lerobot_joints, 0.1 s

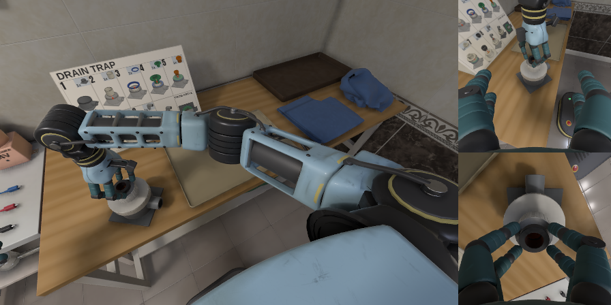R joints 74 -6 -75 63 -112 97 103, 485 86 925, 0 0 -100, -79 61 0, 36, tips 20 -26 130, 19 25 130, -19 25 130, -19 -26 131. L joints 4 48 20 110 109 -92 36, 431 273 1048, 23 -85 -47, -96 -26 0, 112, tips 19 66 131, 19 -66 131, -19 -66 131, -19 66 131. Torso joints 695. Base. Head -32 52. Camera 118 -37 1388, 53 -33 -78, -53 -85 0
{"right_j1.pos": 74.4, "right_j2.pos": -6.1, "right_j3.pos": -74.6, "right_j4.pos": 62.8, "right_j5.pos": -112.1, "right_j6.pos": 97.4, "right_j7.pos": 103.2, "right_grip.pos": 32, "right_thumb_x.pos": 20.1, "right_thumb_y.pos": -26.4, "right_thumb_z.pos": 130.2, "right_index_x.pos": 18.6, "right_index_y.pos": 25.5, "right_index_z.pos": 130.3, "right_middle_x.pos": -18.6, "right_middle_y.pos": 25.4, "right_middle_z.pos": 130.4, "right_ring_x.pos": -18.6, "right_ring_y.pos": -26.2, "right_ring_z.pos": 130.7, "left_j1.pos": 4.0, "left_j2.pos": 47.8, "left_j3.pos": 20.2, "left_j4.pos": 109.6, "left_j5.pos": 109.2, "left_j6.pos": -91.5, "left_j7.pos": 35.6, "left_grip.pos": 100, "left_thumb_x.pos": 18.6, "left_thumb_y.pos": 66.1, "left_thumb_z.pos": 131.1, "left_index_x.pos": 18.6, "left_index_y.pos": -66.1, "left_index_z.pos": 131.0, "left_middle_x.pos": -18.6, "left_middle_y.pos": -66.1, "left_middle_z.pos": 130.9, "left_ring_x.pos": -18.6, "left_ring_y.pos": 66.1, "left_ring_z.pos": 131.0, "t1.pos": 694.6, "forward.pos": 0.0, "left.pos": 0.0, "turn_left.pos": 0.0, "pan.pos": -31.7, "tilt.pos": 51.6}

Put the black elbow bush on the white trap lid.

{"right_j1.pos": 74.4, "right_j2.pos": -6.1, "right_j3.pos": -74.6, "right_j4.pos": 62.7, "right_j5.pos": -112.0, "right_j6.pos": 97.4, "right_j7.pos": 103.2, "right_grip.pos": 38, "right_thumb_x.pos": 19.1, "right_thumb_y.pos": -28.4, "right_thumb_z.pos": 131.2, "right_index_x.pos": 18.6, "right_index_y.pos": 29.3, "right_index_z.pos": 130.9, "right_middle_x.pos": -18.6, "right_middle_y.pos": 29.7, "right_middle_z.pos": 130.9, "right_ring_x.pos": -18.6, "right_ring_y.pos": -29.9, "right_ring_z.pos": 131.2, "left_j1.pos": 4.0, "left_j2.pos": 47.7, "left_j3.pos": 20.2, "left_j4.pos": 109.6, "left_j5.pos": 109.2, "left_j6.pos": -91.5, "left_j7.pos": 35.6, "left_grip.pos": 100, "left_thumb_x.pos": 18.6, "left_thumb_y.pos": 66.1, "left_thumb_z.pos": 131.0, "left_index_x.pos": 18.6, "left_index_y.pos": -66.2, "left_index_z.pos": 131.0, "left_middle_x.pos": -18.6, "left_middle_y.pos": -66.2, "left_middle_z.pos": 130.9, "left_ring_x.pos": -18.6, "left_ring_y.pos": 66.2, "left_ring_z.pos": 131.0, "t1.pos": 694.8, "forward.pos": -0.1, "left.pos": 0.0, "turn_left.pos": 0.0, "pan.pos": -31.7, "tilt.pos": 51.6}
